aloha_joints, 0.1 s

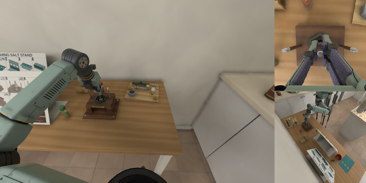R joints -84 94 68 108 88 89 -23, 706 232 146, 37 -1 -93, -3 -100 0, 9. Torso joints 615. Base. Camera 241 1 534, 76 1 -64, 1 -100 0
[-1.465, 1.635, 1.194, 1.878, 1.543, 1.557, -0.402, 0.08, 0.615, 0.000, 0.000, 0.000]

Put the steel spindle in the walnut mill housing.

[-1.465, 1.635, 1.193, 1.878, 1.543, 1.558, -0.402, 0.24, 0.615, 0.000, 0.000, 0.000]
